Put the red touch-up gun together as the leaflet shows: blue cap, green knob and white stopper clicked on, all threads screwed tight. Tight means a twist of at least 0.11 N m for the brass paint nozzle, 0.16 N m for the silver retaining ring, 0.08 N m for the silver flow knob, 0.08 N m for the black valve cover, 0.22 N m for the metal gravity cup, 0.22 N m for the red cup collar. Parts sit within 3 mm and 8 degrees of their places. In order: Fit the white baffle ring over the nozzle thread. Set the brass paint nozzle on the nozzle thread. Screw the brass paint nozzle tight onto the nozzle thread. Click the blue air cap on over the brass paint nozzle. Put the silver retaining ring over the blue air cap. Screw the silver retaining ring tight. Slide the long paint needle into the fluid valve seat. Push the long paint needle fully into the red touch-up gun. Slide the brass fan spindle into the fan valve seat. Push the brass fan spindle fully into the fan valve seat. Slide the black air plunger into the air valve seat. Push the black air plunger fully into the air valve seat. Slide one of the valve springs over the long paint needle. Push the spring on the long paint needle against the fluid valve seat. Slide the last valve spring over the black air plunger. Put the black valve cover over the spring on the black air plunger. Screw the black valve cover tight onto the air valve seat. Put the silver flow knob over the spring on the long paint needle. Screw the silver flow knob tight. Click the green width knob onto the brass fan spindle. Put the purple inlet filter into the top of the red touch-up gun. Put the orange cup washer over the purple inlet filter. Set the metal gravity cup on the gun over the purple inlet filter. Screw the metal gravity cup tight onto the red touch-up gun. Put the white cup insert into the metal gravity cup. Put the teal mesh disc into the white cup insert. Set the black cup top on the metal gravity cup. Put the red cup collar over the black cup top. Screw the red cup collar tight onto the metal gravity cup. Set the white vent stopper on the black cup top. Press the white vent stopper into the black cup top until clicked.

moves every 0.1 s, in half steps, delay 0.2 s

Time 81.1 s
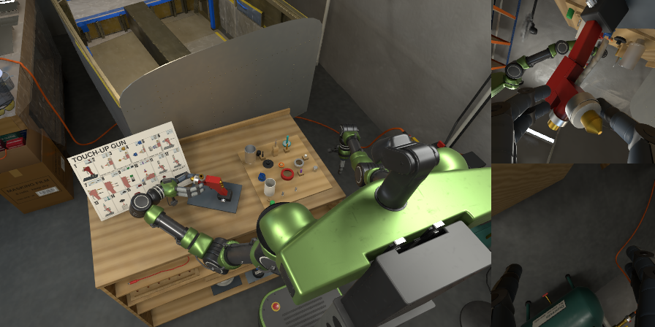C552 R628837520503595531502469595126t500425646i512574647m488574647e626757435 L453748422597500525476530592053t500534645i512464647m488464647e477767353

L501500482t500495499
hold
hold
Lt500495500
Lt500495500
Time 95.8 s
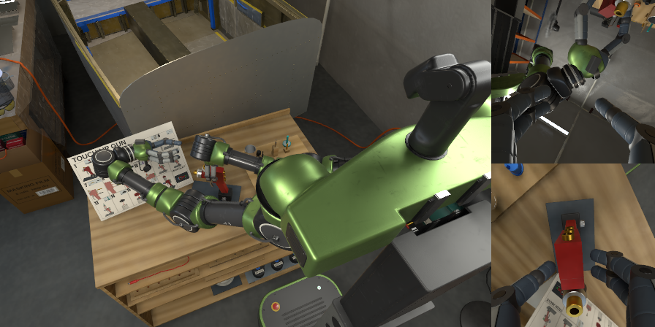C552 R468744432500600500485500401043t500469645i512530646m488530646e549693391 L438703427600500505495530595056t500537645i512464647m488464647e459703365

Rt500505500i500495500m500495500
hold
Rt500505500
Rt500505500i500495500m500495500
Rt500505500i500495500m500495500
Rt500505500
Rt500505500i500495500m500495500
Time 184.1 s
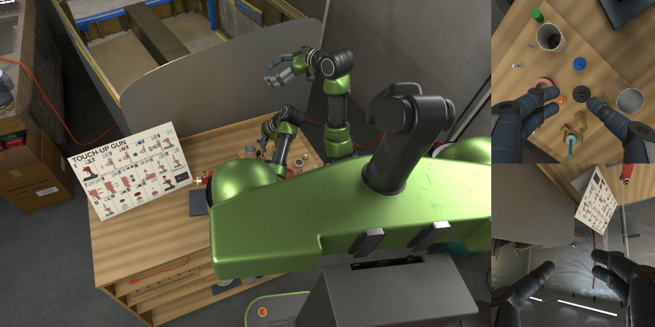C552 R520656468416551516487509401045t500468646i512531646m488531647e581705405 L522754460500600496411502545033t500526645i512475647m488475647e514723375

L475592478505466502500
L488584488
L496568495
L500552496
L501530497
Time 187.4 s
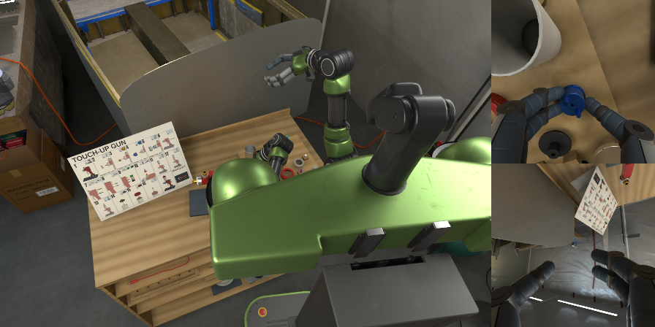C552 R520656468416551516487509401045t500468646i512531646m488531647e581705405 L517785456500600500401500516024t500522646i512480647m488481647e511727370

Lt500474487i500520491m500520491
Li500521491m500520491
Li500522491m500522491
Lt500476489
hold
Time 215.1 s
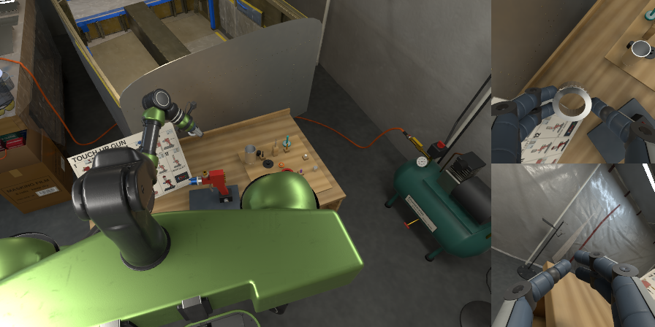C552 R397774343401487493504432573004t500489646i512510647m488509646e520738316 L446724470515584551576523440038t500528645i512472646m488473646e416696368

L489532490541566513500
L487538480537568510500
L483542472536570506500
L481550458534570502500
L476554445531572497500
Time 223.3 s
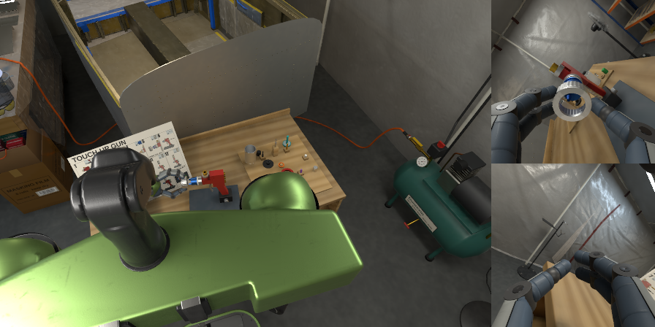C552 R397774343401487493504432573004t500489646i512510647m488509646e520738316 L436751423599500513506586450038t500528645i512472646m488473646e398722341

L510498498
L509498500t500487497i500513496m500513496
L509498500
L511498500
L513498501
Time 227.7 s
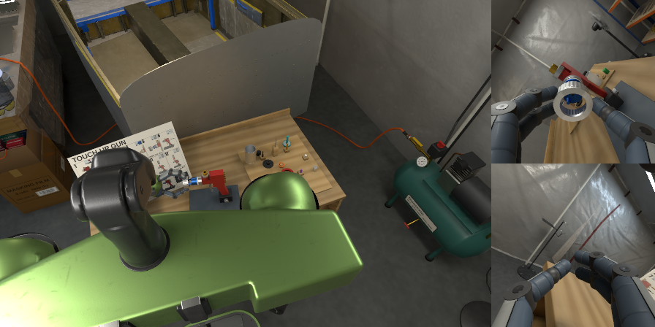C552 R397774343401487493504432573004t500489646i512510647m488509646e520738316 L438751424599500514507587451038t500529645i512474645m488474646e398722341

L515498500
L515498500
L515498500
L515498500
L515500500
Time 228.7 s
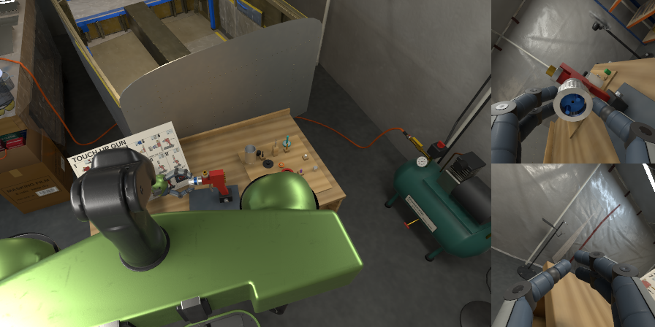C552 R397774343401487493504432573004t500489646i512510647m488509646e520738316 L444751424599500514507587451038t500529645i512474645m488474646e400722341

L517498499
L515498500
L515498500
L515498500
L513498499
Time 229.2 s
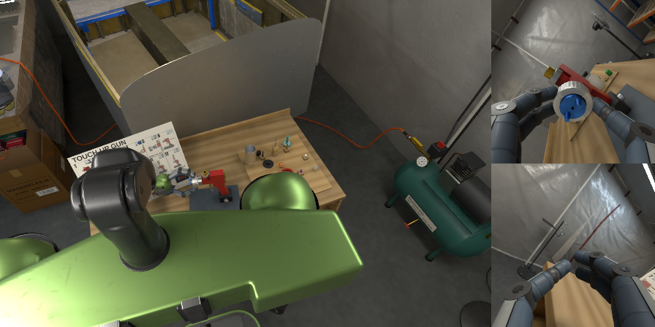C552 R397774343401487493504432573004t500489646i512510647m488509646e520738316 L447751425599500514507587451038t500529645i512474645m488474646e402722341

L508498499
L505498498
L504498498
hold
hold
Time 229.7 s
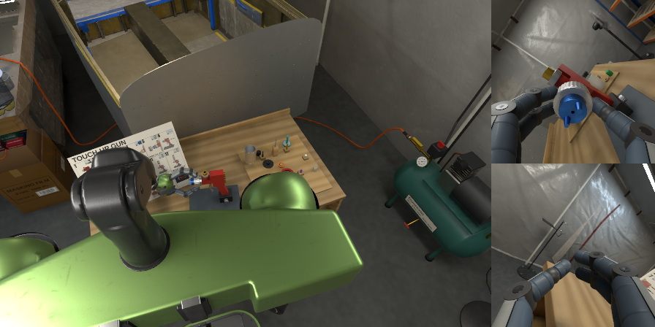C552 R397774343401487493504432573004t500489646i512510647m488509646e520738316 L448751425599500514507587451038t500529645i512473645m488473646e402722341

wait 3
L504498498
L504498498504500500500
L505498498526500504500
L504498498549500507500i500511498m500511497
L504498498569500508500
L504498498577500510500
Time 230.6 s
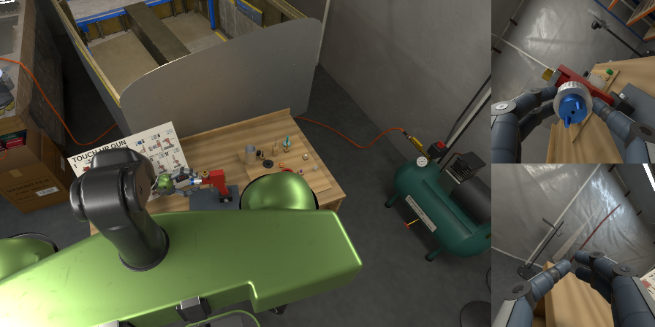C552 R397774343401487493504432573004t500489646i512510647m488509646e520738316 L448751425599500514505592461038t500529645i512473646m488473646e403723339

L504498498579500511500
L505498498580500512500
L504498498582500512500
L504498498577500511500
L504498498556500508500
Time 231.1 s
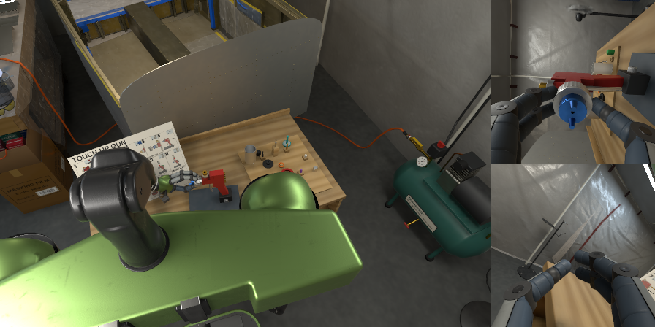C552 R397774343401487493504432573004t500489646i512510647m488509646e520738316 L448751425599500513498599515038t500529645i512473646m488473646e404729329

hold
hold
hold
hold
L501498497
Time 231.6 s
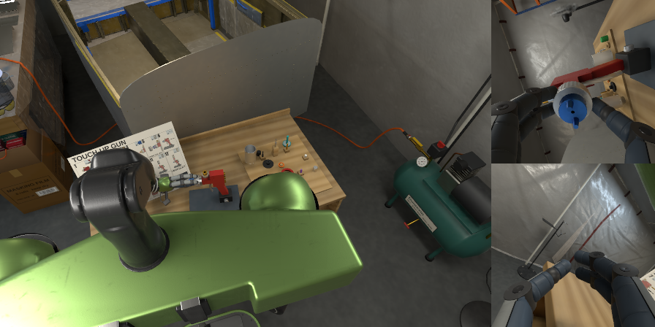C552 R397774343401487493504432573004t500489646i512510647m488509646e520738316 L448751425599501513494592538038t500529645i512473646m488473646e404731325

L498498496
L497498497
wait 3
Lt500488497i500508498m500508498
Lt500496499i500503499m500503499
Lt500501500i500499500m500499500
Lt500502500i500498500m500498500
Lt500503500i500497500m500497500
Lt500504500i500496500m500496500
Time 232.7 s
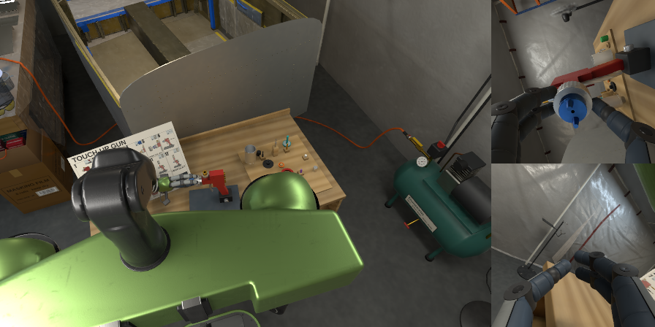C552 R397774343401487493504432573004t500489646i512510647m488509646e520738316 L448751425599501513494592538041t500530645i512472646m488472646e404731325

Lt500505500i500495500m500495500
Lt500503500
Lm500497500
Lm500498501
L501498497495500498500i500499501
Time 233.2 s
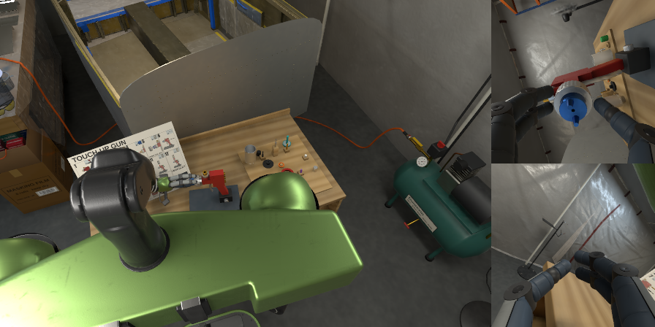C552 R397774343401487493504432573004t500489646i512510647m488509646e520738316 L448751425599500513494592538052t500535645i512466646m488467646e404731325

L501498497467500495500
L501498497434498490500
L501500497409498488500
L501500497399500486500
L501498497398502487500
L501498497402502487500
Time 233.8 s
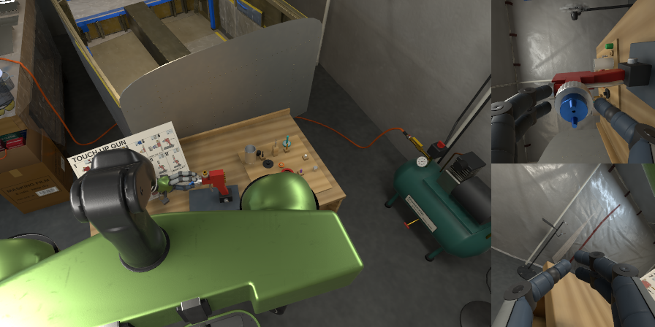C552 R397774343401487493504432573004t500489646i512510647m488509646e520738316 L448751425599500514500600503053t500535645i512465647m488465647e403727332

L501496497431502492500
hold
L501498497487500499500
hold
L501500497500500500500
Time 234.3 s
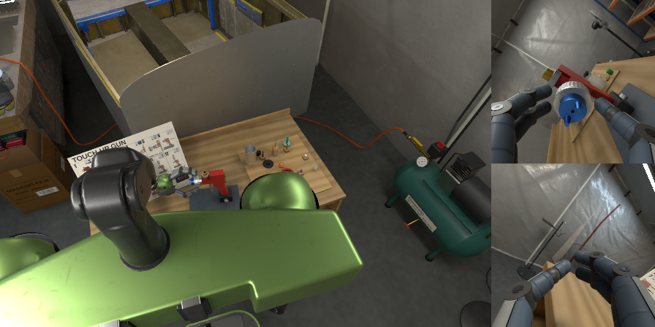C552 R397774343401487493504432573004t500489646i512510647m488509646e520738316 L448750425599500514507587452053t500535645i512465647m488465647e402722341

hold
hold
hold
hold
hold
L498498496
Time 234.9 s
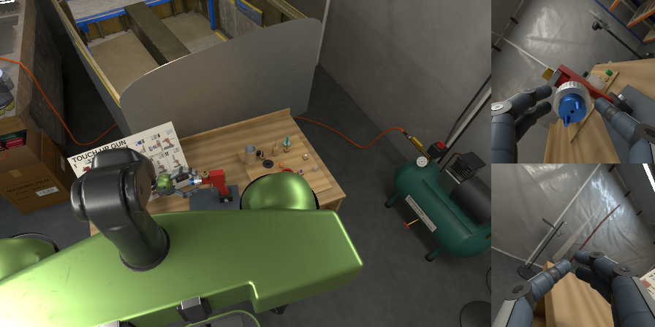C552 R397774343401487493504432573004t500489646i512510647m488509646e520738316 L448751425599500514507587451053t500535645i512465647m488465647e402722341

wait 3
L501498497
hold
hold
L505500498
L508502499
L509502500
hold
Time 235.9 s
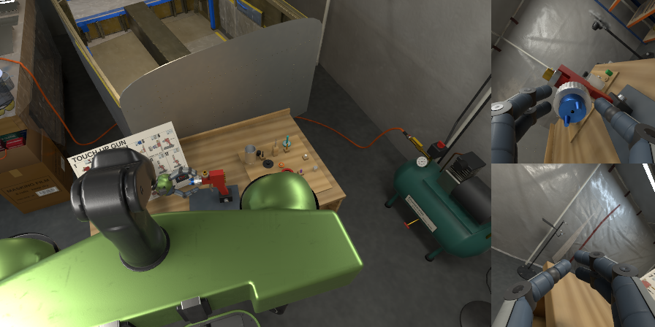C552 R397774343401487493504432573004t500489646i512510647m488509646e520738316 L448751425599500514507587451053t500535645i512465647m488465647e402722341

hold
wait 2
Lt500495500i500506500m500505500
hold
Lt500495500m500505500
Lt500495500i500505500m500506500
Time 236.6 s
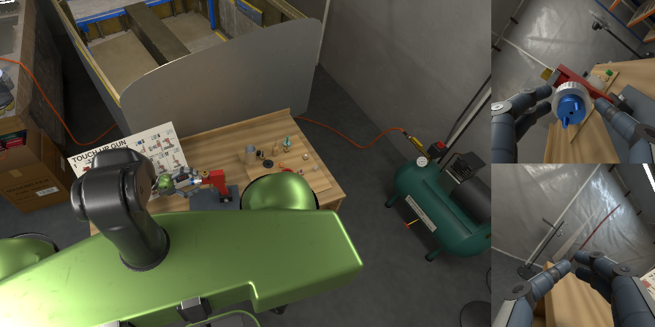C552 R397774343401487493504432573004t500489646i512510647m488509646e520738316 L449751425599500514507587451049t500534645i512468647m488467647e402722341

Lt500498499i500503499m500502499
Lt500495499i500505499m500504499
Lt500491498i500509498m500507498
Lt500489497i500510497m500508498
Lt500488497i500511497m500510498
hold
L498500496516500502500
L499500498544500506500
L499500498573500511500
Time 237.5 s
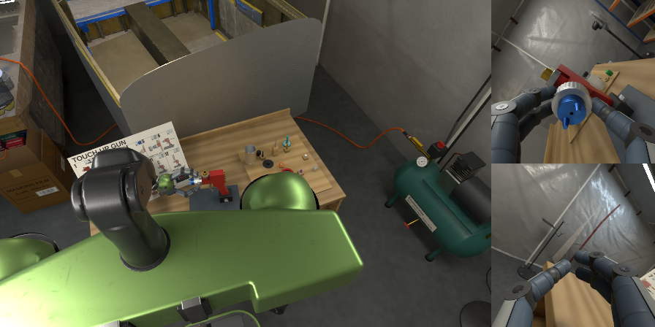C552 R397774343401487493504432573004t500489646i512510647m488509646e520738316 L449751425599500514506588453039t500528645i512472647m488472646e402722341

L499498498589500513500
L499498498593500513500
L499498498595500512500
L499498498596500514500
L499498498596500514500
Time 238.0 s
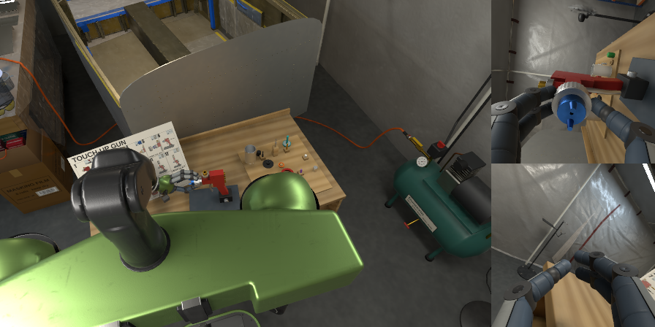C552 R397774343401487493504432573004t500489646i512510647m488509646e520738316 L449751425599500513499600509039t500528645i512472647m488472646e404728330

L499498498596500514500
L499498498595500512500
L499498498595498512500
L499498498595498512500
L499498498579498511500
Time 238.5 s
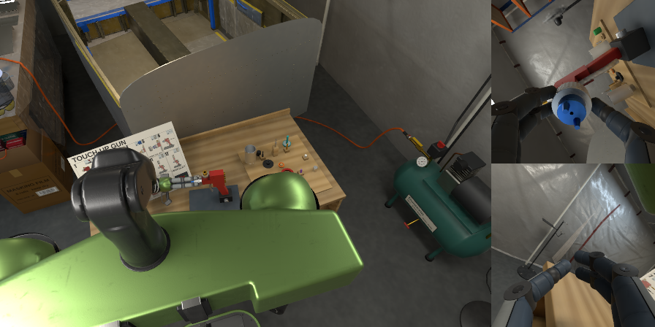C552 R397774343401487493504432573004t500489646i512510647m488509646e520738316 L449751426599500513491571570039t500528645i512472646m488472646e405733320

L499500498551498506500
hold
hold
hold
hold
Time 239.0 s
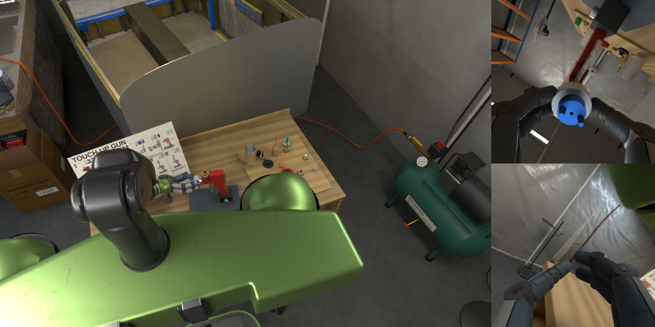C552 R397774343401487493504432573004t500489646i512510647m488509646e520738316 L449751426599500514487541590039t500528645i512472646m488472646e406734317

Lt500492498i500508498m500507498
Lt500497500i500503500m500503500
Lt500501500i500499500m500499500
Lt500502500i500498500m500498500
Lt500503500i500497500m500497500
Lt500504500i500496500m500496500
Lt500505500i500496500m500496500
hold
Lt500503500
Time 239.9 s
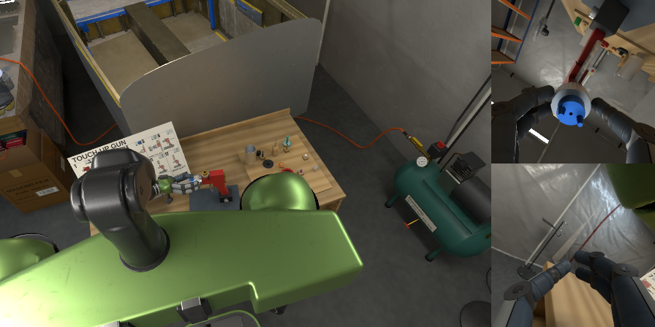C552 R397774343401487493504432573004t500489646i512510647m488509646e520738316 L448751426599500514487541590049t500533645i512467647m488467647e405734317

hold
L501498497494500501500
L501498497456500495500
L502498495414502488500
L501498497381500483500
L500500500365500482500
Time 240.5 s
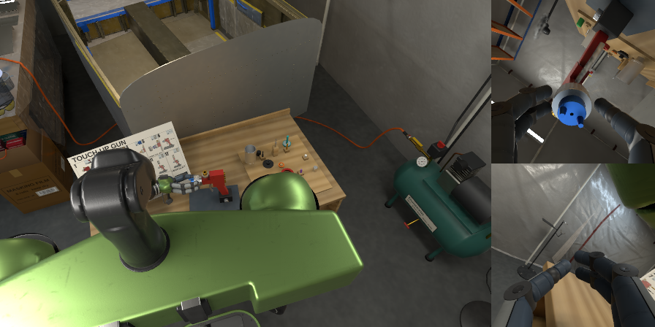C552 R397774343401487493504432573004t500489646i512510647m488509646e520738316 L449751425599500513489558581053t500536645i512466647m488466647e405733318

L498500501358498482500
L500500500357500483500
L501498497357500483500
L500498496363502482500
L500496496399502486500
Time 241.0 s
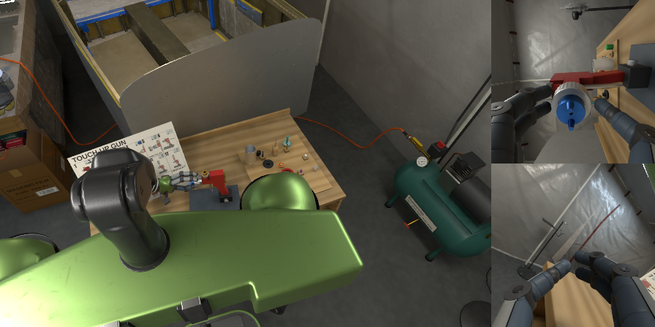C552 R397774343401487493504432573004t500489646i512510647m488509646e520738316 L449751425599500514501600494053t500536645i512466647m488465647e403727333

L500498496444502492500
L501498497
hold
hold
hold
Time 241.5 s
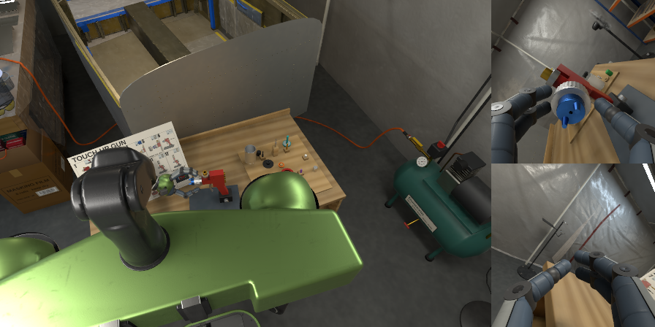C552 R397774343401487493504432573004t500489646i512510647m488509646e520738316 L449751425599500514507587451053t500536645i512466647m488465647e402722341

Lt500495500i500505500m500505500
hold
Li500505500m500505500
Lt500496500i500505500m500505500
Lt500498500i500501500m500501500
Lt500497499i500503499m500503499
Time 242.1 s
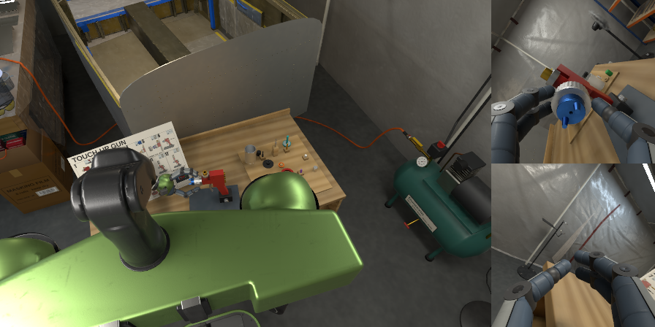C552 R397774343401487493504432573004t500489646i512510647m488509646e520738316 L449751425599500513507587452044t500531645i512470647m488470647e402722341

Lt500493498i500506498m500506498
Lt500489497i500510497m500510497
Lm500509498
Lt500490498i500510498m500510498
L498498496508500503500
L499498498526500504500
L501498497544500506500
L501500497556500508500
L501500497561500508500
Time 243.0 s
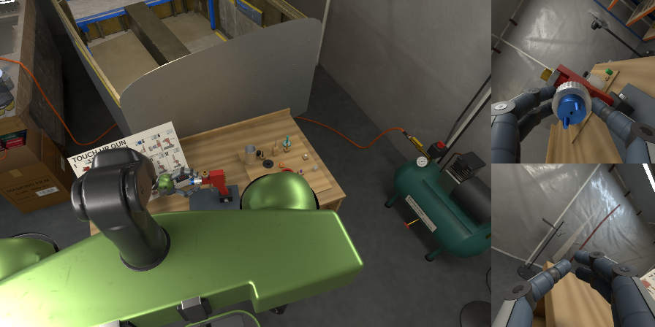C552 R397774343401487493504432573004t500489646i512510647m488509646e520738316 L449751425599500513505591458040t500528645i512471646m488472646e403723339

L499500498561500508500
L499500498561500508500
L499500498559500509500
L501500497552500508500
hold
